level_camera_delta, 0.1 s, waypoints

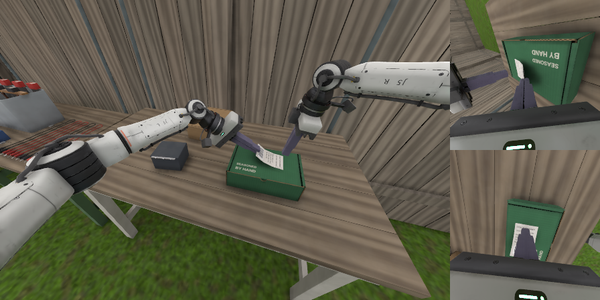R 218 336 413, -11 98 14, -27 11 -96, 0. L 115 346 440, 81 59 5, -59 79 18, 0. Base. Camera 473, 0 62 78, 100 0 0

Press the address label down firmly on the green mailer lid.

R477544507500500499501 L492521503499500500499 B500500500
